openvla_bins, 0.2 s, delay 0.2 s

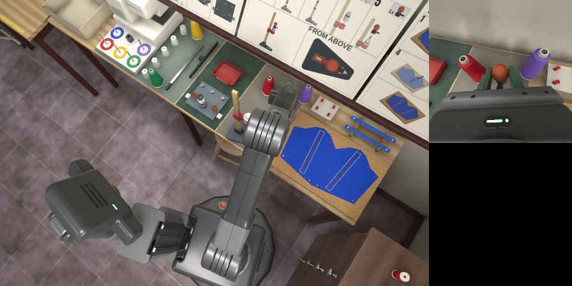R 302 -225 1262, 28 -52 81, 95 24 -17, 36. Base. Camera 1255, -11 -30 -95

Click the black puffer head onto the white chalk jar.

115 145 109 127 120 103 55 128 128 128
